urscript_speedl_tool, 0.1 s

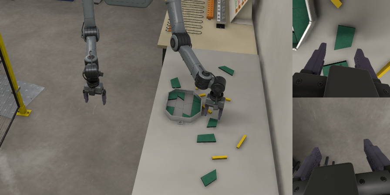R -283 1243 1385, 0 100 0, -98 0 18, 94. L 367 1229 1260, 0 100 -1, 93 0 -36, 63. Base. Camera 1301, 0 66 75, 100 -1 0

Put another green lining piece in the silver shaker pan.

speedl(in_tool([0.000, 0.000, 0.000, 0.00, 0.00, 0.00]), a=5) # right
rq_move(0) # right
speedl(in_tool([0.000, 0.000, 0.000, 0.00, 0.00, 0.00]), a=5) # left
rq_move(83) # left
set_base([-0.001, 0.007, 0.00])
